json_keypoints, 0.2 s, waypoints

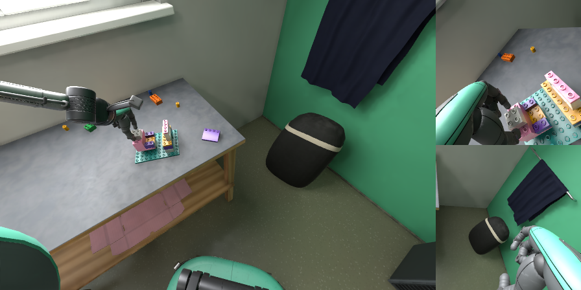R 380 -298 356, 1 0 -100, 100 0 1, 28, tips 16 17 107, 16 76 108, 7 43 74, -10 40 66, -22 40 59. L 491 395 97, 0 0 -100, -91 -41 0, 24, tips 15 -20 124, 15 -74 125, 6 -44 74, -10 -40 66, -21 -39 59. Base. Head 12 40. Camera 175 18 508, 59 16 -79, 20 -98 -5
{"right": {"points": [379.0, -298.0, 475.5, 356.0, -297.8, 355.4, 403.5, -298.0, 355.7], "thumb": [16.0, 17.2, 106.7], "index": [16.3, 76.1, 107.7], "middle": [6.6, 43.4, 74.2], "ring": [-9.7, 40.1, 66.1], "little": [-21.7, 39.6, 59.2]}, "left": {"points": [491.4, 395.2, 216.9, 471.1, 386.4, 97.0, 511.1, 404.2, 96.9], "thumb": [14.6, -19.9, 124.0], "index": [15.3, -73.7, 125.3], "middle": [6.4, -43.6, 73.8], "ring": [-10.0, -40.2, 65.5], "little": [-21.1, -38.8, 59.2]}, "base": [0.0, 0.0, 0.000], "head": [0.210, 0.697]}

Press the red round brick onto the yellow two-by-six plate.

{"right": {"points": [379.0, -298.9, 475.1, 355.5, -298.0, 355.0, 403.2, -298.0, 355.2], "thumb": [15.3, 16.7, 106.7], "index": [16.3, 75.7, 107.7], "middle": [6.6, 43.4, 72.6], "ring": [-9.7, 40.1, 65.9], "little": [-21.5, 39.6, 59.2]}, "left": {"points": [498.0, 402.7, 242.9, 477.8, 393.9, 123.0, 517.6, 411.7, 122.9], "thumb": [14.7, -19.1, 124.0], "index": [15.2, -73.2, 125.0], "middle": [6.3, -43.5, 73.6], "ring": [-10.0, -40.2, 65.8], "little": [-20.6, -38.8, 59.5]}, "base": [0.3, 0.3, 0.000]}
